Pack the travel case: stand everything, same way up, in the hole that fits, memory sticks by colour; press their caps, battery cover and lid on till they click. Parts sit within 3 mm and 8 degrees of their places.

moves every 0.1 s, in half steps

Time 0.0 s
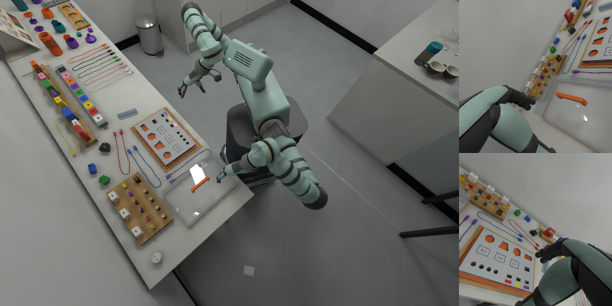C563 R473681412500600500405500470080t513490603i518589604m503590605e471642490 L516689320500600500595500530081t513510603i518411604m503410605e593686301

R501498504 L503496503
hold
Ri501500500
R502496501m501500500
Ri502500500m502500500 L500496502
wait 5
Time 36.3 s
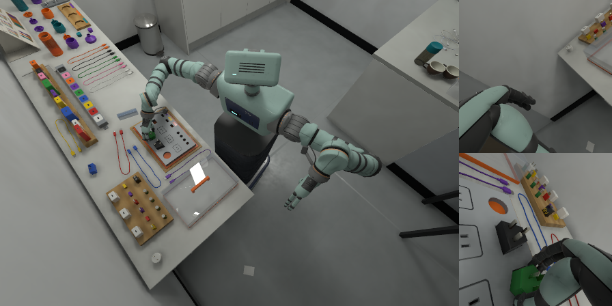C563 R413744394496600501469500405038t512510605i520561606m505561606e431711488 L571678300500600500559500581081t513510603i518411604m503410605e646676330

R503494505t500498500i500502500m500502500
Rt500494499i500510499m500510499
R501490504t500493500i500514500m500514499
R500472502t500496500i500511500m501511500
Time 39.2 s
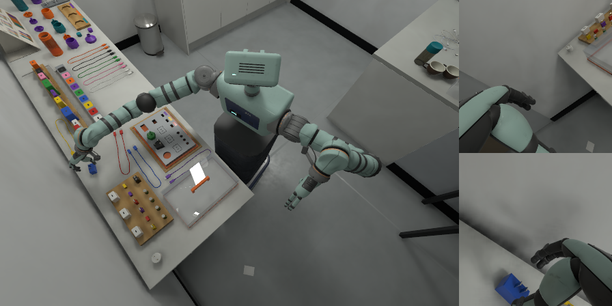C563 R349738347500600500410500456056t512505605i520574606m506574605e417701414 L571678300500600500559500581081t513510603i518411604m503410605e646676330

hold
R501502506t500504500i500496500m500495500
R500508508
R500514508t500504500i500496500m500495500
R502522508502500500500t500504500i500495500m500495500
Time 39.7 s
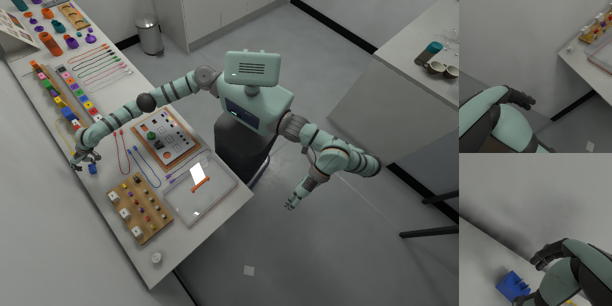C563 R348740347500600500410500456049t512508605i520570606m506570605e417702415 L571678300500600500559500581081t513510603i518411604m503410605e646676330

R501532506t500504500m500495500
R501534504t500504500i500495500m500495500
R502528501t500504500i500495500m500495500
R502518501t500504500i500494500m500495500
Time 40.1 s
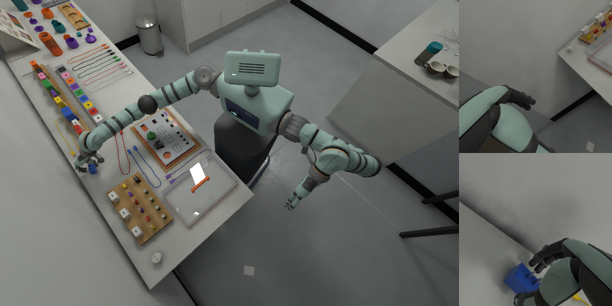C563 R348747348500600501410501456039t512512605i520564606m506564605e418704414 L571678300500600500559500581081t513510603i518411604m503410605e646676330

R503508503t500504500i500494500m500495500
Rt500504500i500494500m500495500
Rt500505500i500494500m500495500
Rt500505500i500494500m500495500
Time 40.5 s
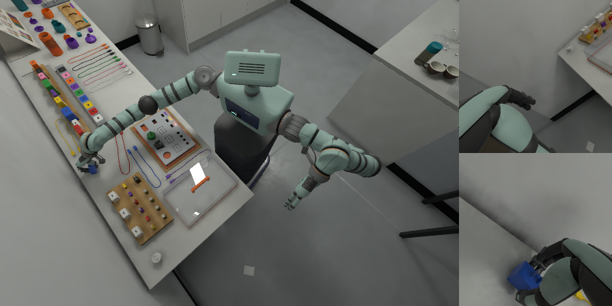C563 R348749348500600501410501456028t513517605i520557606m505558605e419705414 L571678300500600500559500581081t513510603i518411604m503410605e646676330

Rt500505500i500494500m500495500
Rt500505500i500494500m500495500
Rt500501500i500499500m500495500
Rt501506499i500497499m500498499
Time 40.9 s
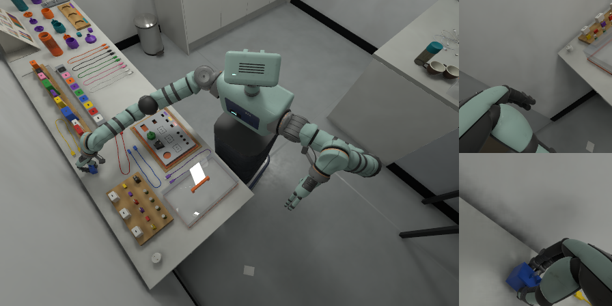C563 R348749348500600501410501456021t512519605i520553606m506553606e419705414 L571678300500600500559500581081t513510603i518411604m503410605e646676330

Rt501512497i499494498m500496498
Rt502519495i499492497m499494497
Ri498491497m499493497
Rt502519495i498490497m499491497
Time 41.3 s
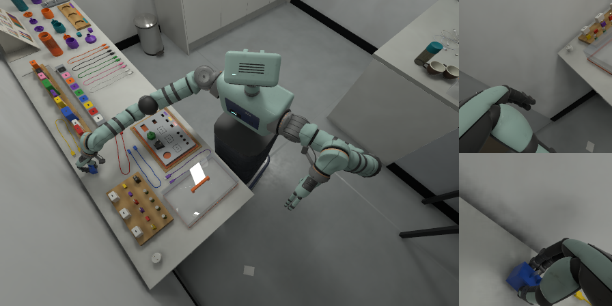C563 R348749348500600501410501456019t513521605i520552606m505553605e419705414 L571678300500600500559500581081t513510603i518411604m503410605e646676330

hold
R501494504
Rt501518495
hold
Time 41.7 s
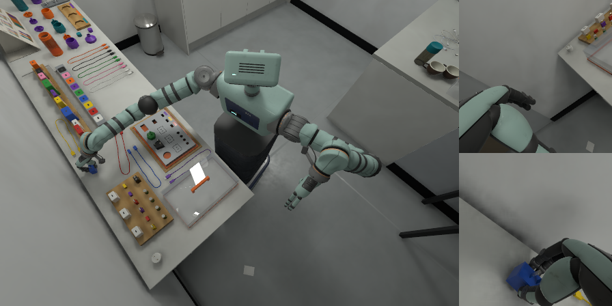C563 R348749348500600501410501456019t513521605i520552606m505553606e419705414 L571678300500600500559500581081t513510603i518411604m503410605e646676330

hold
R520478522498498500500t502525491i498486495m500489494
R539460544498494500500t503528489i498485494m500487493
R558456571500492500500
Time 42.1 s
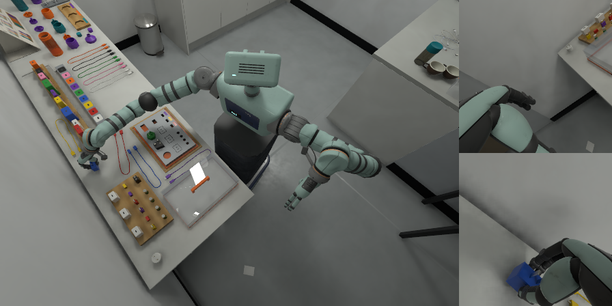C563 R352745352500600500411500454018t512521605i520552606m506552605e416708424 L571679300500600500559500581081t513510603i518411604m503410605e646676330

R574458587500490500500e485504629
R582460596500488498500m498487494
R583464598501488498500
R582470596501488498500
